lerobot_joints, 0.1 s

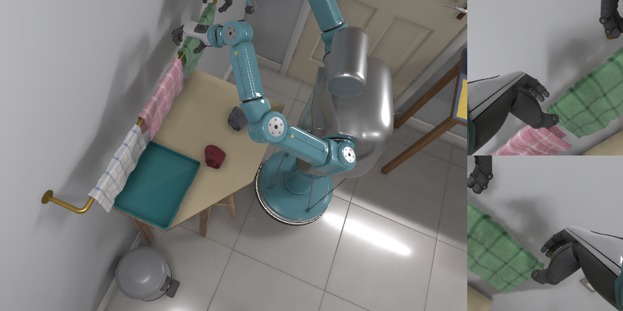R joints 146 35 -99 91 -104 86 -113, 579 -203 1295, 32 -8 -94, 92 -23 33, 44, tips 15 17 124, 21 76 125, 4 76 125. L joints 126 7 -73 62 66 -78 42, 632 -7 1295, 32 -8 -94, -92 23 -33, 43, tips 15 -18 124, 21 -76 125, 4 -76 125. Torso joints 259. Base. Camera 464 761 2213, -3 -41 -91, -99 -14 10
{"right_j1.pos": 146.4, "right_j2.pos": 34.8, "right_j3.pos": -99.2, "right_j4.pos": 90.9, "right_j5.pos": -103.9, "right_j6.pos": 86.1, "right_j7.pos": -113.5, "right_grip.pos": 46, "right_thumb_x.pos": 15.1, "right_thumb_y.pos": 17.5, "right_thumb_z.pos": 124.0, "right_index_x.pos": 21.2, "right_index_y.pos": 76.4, "right_index_z.pos": 125.3, "right_middle_x.pos": 4.3, "right_middle_y.pos": 76.2, "right_middle_z.pos": 125.1, "left_j1.pos": 126.5, "left_j2.pos": 6.8, "left_j3.pos": -72.7, "left_j4.pos": 61.8, "left_j5.pos": 66.4, "left_j6.pos": -78.4, "left_j7.pos": 42.4, "left_grip.pos": 45, "left_thumb_x.pos": 15.1, "left_thumb_y.pos": -17.8, "left_thumb_z.pos": 124.4, "left_index_x.pos": 21.1, "left_index_y.pos": -76.0, "left_index_z.pos": 125.5, "left_middle_x.pos": 3.9, "left_middle_y.pos": -76.1, "left_middle_z.pos": 125.4, "t1.pos": 258.5, "forward.pos": 0.0, "left.pos": 0.0, "turn_left.pos": 0.0}

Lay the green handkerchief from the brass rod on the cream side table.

{"right_j1.pos": 144.9, "right_j2.pos": 35.1, "right_j3.pos": -99.6, "right_j4.pos": 91.0, "right_j5.pos": -104.0, "right_j6.pos": 85.4, "right_j7.pos": -113.3, "right_grip.pos": 45, "right_thumb_x.pos": 15.2, "right_thumb_y.pos": 17.2, "right_thumb_z.pos": 124.0, "right_index_x.pos": 21.2, "right_index_y.pos": 76.4, "right_index_z.pos": 125.3, "right_middle_x.pos": 4.4, "right_middle_y.pos": 76.2, "right_middle_z.pos": 125.0, "left_j1.pos": 125.2, "left_j2.pos": 6.2, "left_j3.pos": -73.0, "left_j4.pos": 60.8, "left_j5.pos": 66.3, "left_j6.pos": -78.1, "left_j7.pos": 41.8, "left_grip.pos": 45, "left_thumb_x.pos": 15.3, "left_thumb_y.pos": -17.5, "left_thumb_z.pos": 124.4, "left_index_x.pos": 21.1, "left_index_y.pos": -76.1, "left_index_z.pos": 125.5, "left_middle_x.pos": 3.9, "left_middle_y.pos": -76.1, "left_middle_z.pos": 125.3, "t1.pos": 258.5, "forward.pos": 0.0, "left.pos": 0.0, "turn_left.pos": 0.0}
